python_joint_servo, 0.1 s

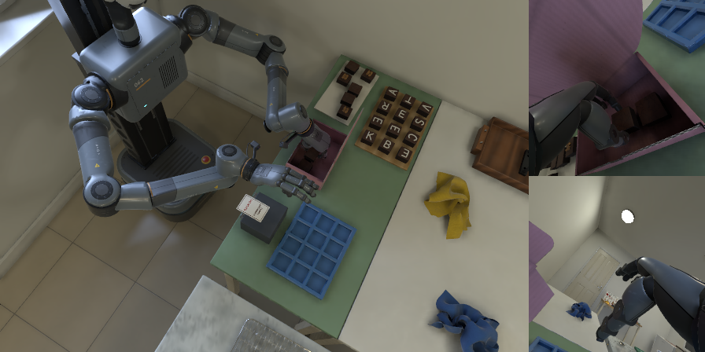R joints 73 55 -78 101 -21 -54 109, 722 -42 244, 85 14 -50, 50 7 86, 96, tips 17 -13 122, 29 106 123, 6 107 125, -18 107 121. L joints 52 46 -47 100 33 -96 62, 646 201 45, -10 18 -98, -96 -28 5, 26, tips 16 -16 124, 26 -73 125, 6 -44 67, -13 -41 59. Torso joints 477. Base. Camera 847 -447 1197, -22 36 -91, 79 61 5
right.servo_j([1.281, 0.968, -1.355, 1.763, -0.359, -0.946, 1.901])
right.gripper.move(0.096)
right.move_thumb(0.017, -0.013, 0.122)
right.move_index(0.029, 0.106, 0.123)
right.move_middle(0.006, 0.107, 0.125)
right.move_ring(-0.018, 0.107, 0.121)
left.servo_j([0.900, 0.801, -0.828, 1.743, 0.571, -1.676, 1.077])
left.gripper.move(0.026)
left.move_thumb(0.016, -0.016, 0.124)
left.move_index(0.026, -0.073, 0.125)
left.move_middle(0.006, -0.044, 0.067)
left.move_ring(-0.013, -0.041, 0.059)
torso.move(0.477)
base.move(0.000, 0.000, 0.000)

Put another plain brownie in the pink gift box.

right.servo_j([1.282, 0.967, -1.355, 1.763, -0.358, -0.947, 1.900])
right.move_index(0.029, 0.106, 0.124)
left.servo_j([0.923, 0.840, -0.769, 1.769, 0.619, -1.722, 1.037])
left.gripper.move(0.031)
left.move_thumb(0.016, -0.011, 0.124)
left.move_index(0.026, -0.079, 0.125)
left.move_middle(0.006, -0.044, 0.069)
left.move_ring(-0.013, -0.041, 0.060)
